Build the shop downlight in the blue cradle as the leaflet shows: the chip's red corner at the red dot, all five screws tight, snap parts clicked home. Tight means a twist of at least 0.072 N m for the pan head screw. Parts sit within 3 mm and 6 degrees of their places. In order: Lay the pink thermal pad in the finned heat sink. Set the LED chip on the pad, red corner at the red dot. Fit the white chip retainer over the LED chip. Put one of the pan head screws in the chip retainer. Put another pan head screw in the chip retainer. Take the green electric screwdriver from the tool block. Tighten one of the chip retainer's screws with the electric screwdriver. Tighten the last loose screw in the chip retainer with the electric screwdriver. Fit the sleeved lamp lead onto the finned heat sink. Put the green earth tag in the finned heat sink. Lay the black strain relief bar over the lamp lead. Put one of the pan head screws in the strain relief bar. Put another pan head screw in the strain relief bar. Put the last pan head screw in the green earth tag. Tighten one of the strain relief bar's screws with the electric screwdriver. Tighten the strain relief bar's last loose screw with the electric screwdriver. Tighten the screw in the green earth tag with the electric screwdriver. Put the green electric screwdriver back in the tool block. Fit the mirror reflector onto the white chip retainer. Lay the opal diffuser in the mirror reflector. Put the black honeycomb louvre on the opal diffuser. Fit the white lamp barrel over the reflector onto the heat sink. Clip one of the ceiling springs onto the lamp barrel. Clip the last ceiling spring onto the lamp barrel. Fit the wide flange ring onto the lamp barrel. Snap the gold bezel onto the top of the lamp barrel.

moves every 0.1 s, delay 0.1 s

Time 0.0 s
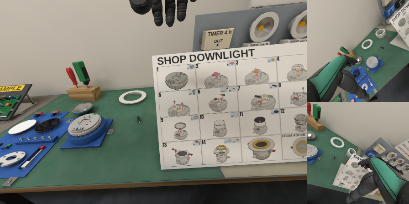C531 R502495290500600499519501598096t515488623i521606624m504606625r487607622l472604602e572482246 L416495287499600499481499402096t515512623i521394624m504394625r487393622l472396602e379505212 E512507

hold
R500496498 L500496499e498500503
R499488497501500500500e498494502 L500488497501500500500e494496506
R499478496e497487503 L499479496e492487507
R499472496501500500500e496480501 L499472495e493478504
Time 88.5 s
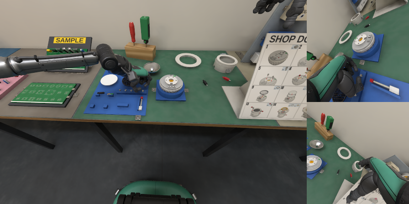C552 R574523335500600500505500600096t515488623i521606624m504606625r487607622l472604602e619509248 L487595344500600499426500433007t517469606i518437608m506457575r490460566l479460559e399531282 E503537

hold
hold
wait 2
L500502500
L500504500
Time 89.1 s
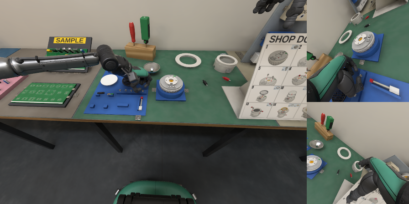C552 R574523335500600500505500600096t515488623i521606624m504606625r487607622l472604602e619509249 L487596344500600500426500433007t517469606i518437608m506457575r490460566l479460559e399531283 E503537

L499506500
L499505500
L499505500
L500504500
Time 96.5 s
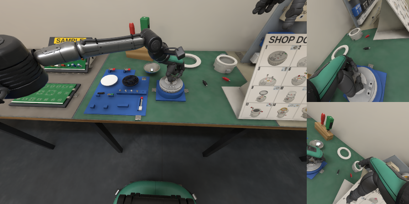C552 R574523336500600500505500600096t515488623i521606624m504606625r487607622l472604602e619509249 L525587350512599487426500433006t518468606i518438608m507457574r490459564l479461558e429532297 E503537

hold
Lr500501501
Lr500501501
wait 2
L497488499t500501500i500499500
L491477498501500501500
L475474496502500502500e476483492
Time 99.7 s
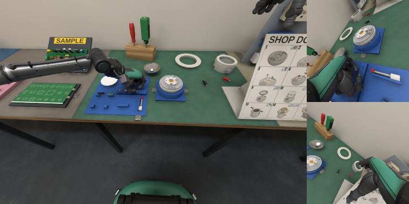C552 R574523336500600500505500600096t515488623i521606624m504606625r487607622l472604602e619509249 L480598344499600500426499432007t518469606i518437608m507456574r490460566l479461559e395534279 E503537

hold
hold
L500500500
hold
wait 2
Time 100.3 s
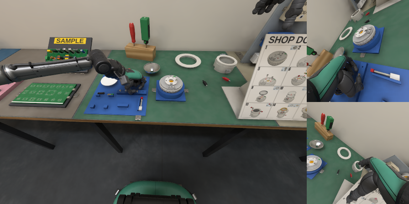C552 R574523336500600500505500600096t515488623i521606624m504606625r487607622l472604602e619509249 L480599344500600500426499432007t518469606i518437608m507456574r490460566l479461559e395533279 E503537

Lt500495500i500505500
hold
Li501505500
Li501505500
Li501505500
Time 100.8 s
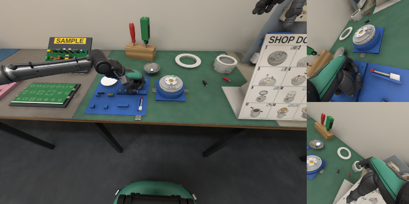C552 R574523336500600500505500600096t515488623i521606624m504606625r487607622l472604602e619509249 L480599344500600500426499432000t518464606i519443608m507456574r490460566l479461559e395533279 E503537

Lt500499500i500505499
Lt500502500i500501499
Lt500499499i500502499m500500499r500500499
Lt500498498i500502499m500500497r500500497l500500498
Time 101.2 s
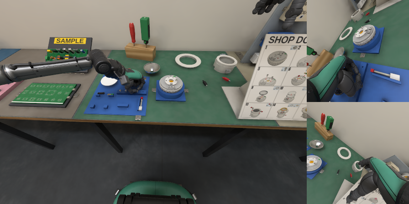C552 R574523336500600500505500600096t515488623i521606624m504606625r487607622l472604602e619509249 L480599344500600500426499432000t517465606i519446608m507457574r490460566l479461559e395533279 E503537

Li500503499
Lm500500497r500500497l501500497
Lm500500497r500500497
Lm500500497l501499498
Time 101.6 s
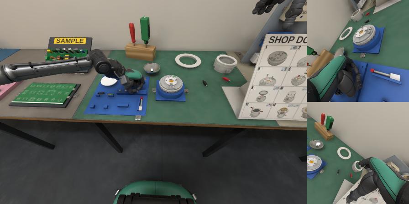C552 R574523336500600500505500600096t515488623i521606624m504606625r487607622l472604602e619509249 L480599344500600500426499432000t517465606i519446608m507456570r490460563l479461557e395533279 E503537

Lm500500497r500499498l500499498
hold
hold
L500495499r499499499l500499499
L501489499
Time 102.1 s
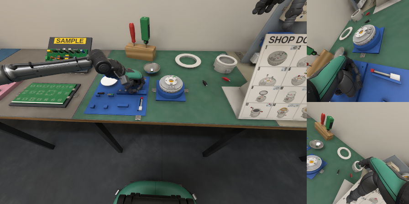C552 R574523336500600500505500600096t515488623i521606624m504606625r487607622l472604602e619509249 L480599344500600500426499432000t517465606i519446608m507456567r490459560l479460554e395533279 E503537

L506478501
L514471503
L526464505500501499500t501497499i501504498
L537463505499501499500e525483519
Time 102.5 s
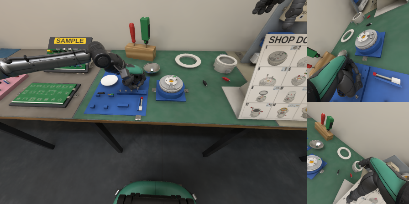C552 R574523336500600500505500600096t515488623i521606624m504606625r487607622l472604602e619509249 L482591345500600500426500432000t517465606i519446608m507456567r490458559l479459554e396531280 E503537

L545466507498500499500
L550473508
L552487508499500499500
L549499508499500498500e539499519
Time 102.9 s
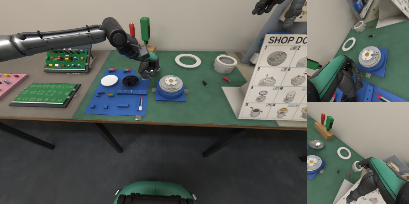C552 R574523336500600500505500600096t515488623i521606624m504606625r487607622l472604602e619509249 L502578348501600497426499433000t518465606i519447608m507456567r490458559l479459554e413525291 E503537

L535512506
L519517504
L507514501
hold
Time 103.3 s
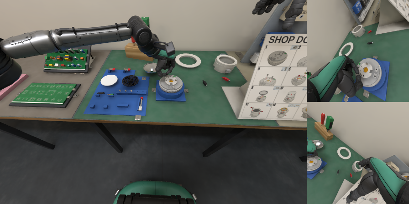C552 R574523336500600500505500600096t515488623i521606624m504606625r487607622l472604602e619509248 L514581350502600496426499433000t518465606i519447608m507456567r490458559l479459554e421526294 E503537

hold
hold
hold
hold
hold
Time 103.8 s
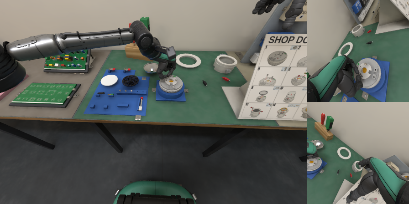C552 R574523336500600500505500600096t515488623i521606624m504606625r487607622l472604602e619509249 L515583350503600496426499433000t518465606i519447608m507456567r490458559l479459554e421527295 E503537

L499502500499500497500
L498504501498500494500
L497505502497500493500
L497505502498500495500
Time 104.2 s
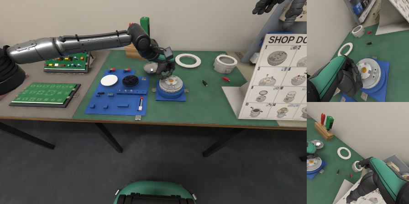C552 R574523336500600500505500600096t515488623i521606624m504606625r487607622l472604602e619509249 L514584350508600495426502433000t518465606i519447608m507456567r490458559l479459554e420529294 E503537

L499504500499500497500
L501504499
L501504499
L500504500
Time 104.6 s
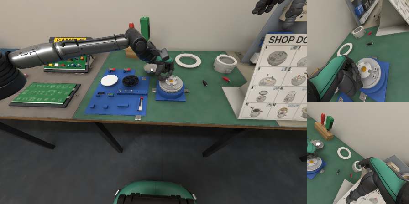C552 R574523336500600500505500600096t515488623i521606624m504606625r487607622l472604602e619509249 L514585350511599493426504433000t518465606i519447608m507456567r490458559l479459554e418531294 E503537

L500503500
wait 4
Lt500498500i500502499
L500500500t500499500i500500501
Lt500501500i500499500
Lt500502500i500498500
L500499499t500503500i500497499
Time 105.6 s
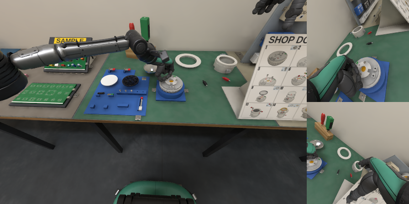C552 R574523336500600500505500600096t515488623i521606624m504606625r487607622l472604602e619509249 L514586350511599493426504433000t518466606i519446608m507456567r490458559l479459554e418532294 E503537

Lt500505501i499492500m500500503r500500502l500500502
Lt500503500m500500505
Lt499500500m500500506
Lt500499500r500500502l500500502
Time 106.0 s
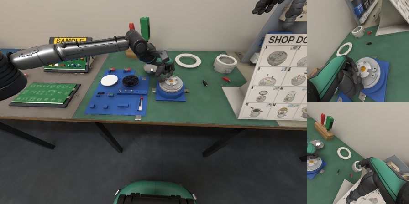C552 R574523336500600500505500600096t515488623i521606624m504606625r487607622l472604602e619509249 L514586350511599493426504433007t518470607i518439608m507457570r490459561l478459555e418532294 E503537

Lt500499500r500500502
Lm499500501r500500502
Lr500500502l500500501
Lm500500501
Lr500500502l500501501
Lr500501501
Lr500501501l501501501
hold
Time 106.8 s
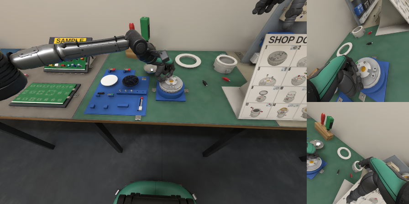C552 R574523336500600500505500600096t515488623i521606624m504606625r487607622l472604602e619509249 L514586350511599493426504433006t518468607i518438608m507457574r490460566l478460559e418532294 E503537

L499498500
L494490499500499500500l501501501
L487481498500496501500
L475472497501492501500e480482490
L466468495501490502500e473479485
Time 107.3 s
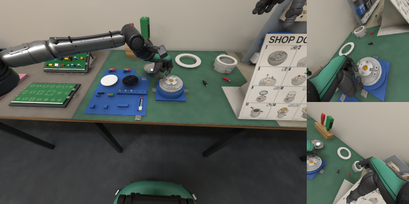C552 R574523336500600500505500600096t515488623i521606624m504606625r487607622l472604602e619509248 L509580350511599494430503429006t518468607i518438608m507457574r490460566l479461560e414528292 E503537

L459465494500488502500e469480481
L458466494500487502500e471483480
L458465495500487502500
L457464495500487503500
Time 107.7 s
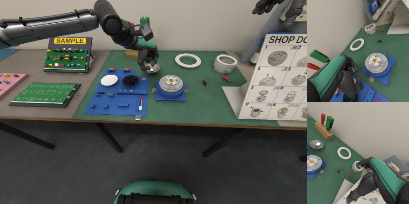C552 R574523336500600500505500600096t515488623i521606624m504606625r487607622l472604602e619509249 L495568348509600497442503419006t518468607i518438608m507457574r490460566l479461560e405522286 E503537

L457464494500488503500
L457464494500487503500
L458465495499487503500
L458465495499487503500e485489479
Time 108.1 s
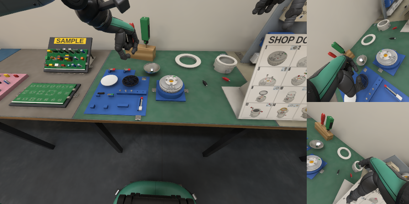C552 R574523336500600500505500600096t515488623i521606624m504606625r487607622l472604602e619509249 L475552346506600499459502409006t518468607i518438608m507457574r490460566l479461560e393517275 E503537

L458464495500488502500e486488479
L457464494500488502500
L457466494499487503500
L458463495499487503500
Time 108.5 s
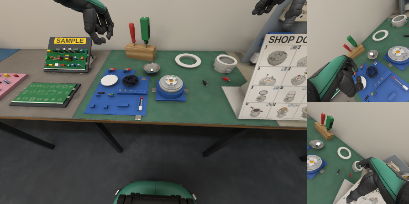C552 R574523335500600500505500600096t515488623i521606624m504606625r487607622l472604602e619509249 L458537344504600500476501403006t518468607i518438608m507457574r490460566l479461560e387513267 E503537

L459465495499487503500
L461467495500488502500
L469473496500491502500
L477481498500493502500
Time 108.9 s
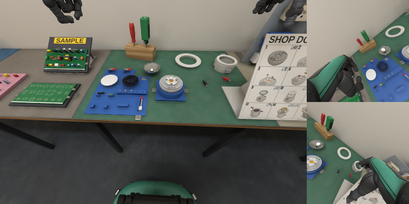C552 R574523336500600500505500600096t515488623i521606624m504606625r487607622l472604602e619509249 L442525342501600500492500400006t518468607i518438608m507457574r490460566l479461560e385512262 E503537

L488490499
hold
hold
hold
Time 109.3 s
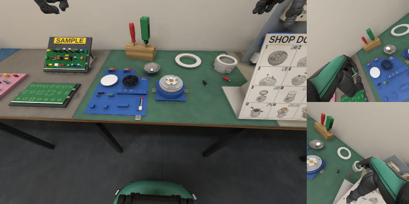C552 R574523336500600500505500600096t515488623i521606624m504606625r487607622l472604602e619509249 L439522342500600500495500400006t518468607i518438608m507457574r490460566l479461560e385511262 E503537

B501502500
B506508500
B513517500
B520527500
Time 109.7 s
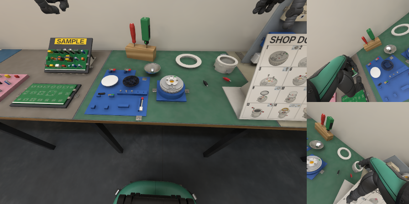C552 R574523336500600500505500600096t515488623i521606624m504606625r487607622l472604602e619509249 L439522342499600500495500400006t518468607i518438608m507457574r490460566l479461560e385511262 E503537

B526535500
B531542500
B535547499
B537551499
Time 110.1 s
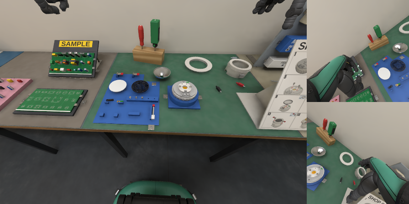C552 R574523336500600500505500600096t515488623i521606624m504606625r487607622l472604602e622509247 L439522342499600500495500400006t518468607i518438608m507457574r490460566l479461560e387511260 E503537

B538553500
B538553500
B537551500
B535547500
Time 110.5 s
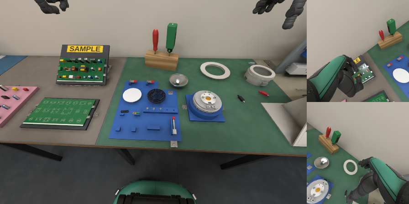C552 R574523336500600500505500600096t515488623i521606624m504606625r487607622l472604602e622509247 L439522342500600500495500400006t518468607i518438608m507457574r490460566l479461560e388511260 E503537

B530541500
B525534499
L502498498 B519526500
B512516500
